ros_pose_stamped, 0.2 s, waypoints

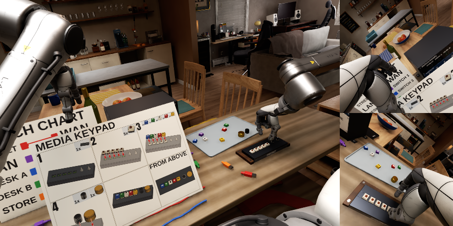R 485 -152 73, 0 0 -100, 100 1 0, 17, tips 15 29 134, 16 76 136, 7 47 80, -11 43 71. L 532 452 334, 0 0 -100, -100 0 0, 104, tips 9 10 133, 25 -112 135, 7 -113 135, -11 -113 131. Base. Camera -8 359 516, 86 -26 -43, -34 -93 -13
right_pose: {position: {x: 0.4845, y: -0.1515, z: 0.0729}, orientation: {x: -0.703, y: -0.711, z: 0.000, w: 0.000}}
right_gripper: {position: 0.0166}
right_thumb: {thumb_x: 0.0149, thumb_y: 0.0286, thumb_z: 0.1341}
right_index: {index_x: 0.0160, index_y: 0.0755, index_z: 0.1358}
right_middle: {middle_x: 0.0068, middle_y: 0.0472, middle_z: 0.0801}
right_ring: {ring_x: -0.0107, ring_y: 0.0434, ring_z: 0.0714}
left_pose: {position: {x: 0.5322, y: 0.4522, z: 0.3345}, orientation: {x: 0.707, y: -0.707, z: 0.000, w: 0.000}}
left_gripper: {position: 0.1037}
left_thumb: {thumb_x: 0.0088, thumb_y: 0.0099, thumb_z: 0.1331}
left_index: {index_x: 0.0249, index_y: -0.1125, index_z: 0.1348}
left_middle: {middle_x: 0.0065, middle_y: -0.1126, middle_z: 0.1353}
left_ring: {ring_x: -0.0114, ring_y: -0.1132, ring_z: 0.1313}
base: {forward: 0.0000, left: 0.0000, turn_left: 0.000}

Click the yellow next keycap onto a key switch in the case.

right_pose: {position: {x: 0.5306, y: -0.1175, z: 0.0756}, orientation: {x: -0.724, y: -0.690, z: 0.000, w: 0.000}}
right_gripper: {position: 0.0158}
right_thumb: {thumb_x: 0.0144, thumb_y: 0.0284, thumb_z: 0.1340}
right_index: {index_x: 0.0159, index_y: 0.0741, index_z: 0.1354}
right_middle: {middle_x: 0.0072, middle_y: 0.0467, middle_z: 0.0802}
right_ring: {ring_x: -0.0108, ring_y: 0.0435, ring_z: 0.0707}
left_pose: {position: {x: 0.5343, y: 0.4533, z: 0.3326}, orientation: {x: 0.707, y: -0.707, z: 0.000, w: 0.001}}
base: {forward: -0.0001, left: 0.0001, turn_left: 0.000}
